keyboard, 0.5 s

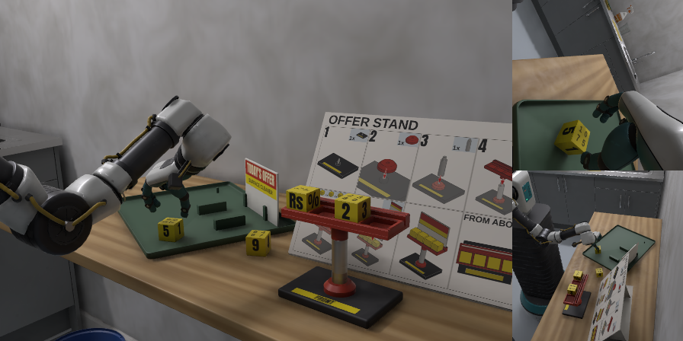R -199 350 1077, 0 91 42, -92 -16 35, 55, tips 15 12 124, 24 82 125, 6 82 125, -10 40 67, -21 39 60. Base. Camera 424, -1 25 97, 100 4 0

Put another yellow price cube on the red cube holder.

> d1 f31 w1
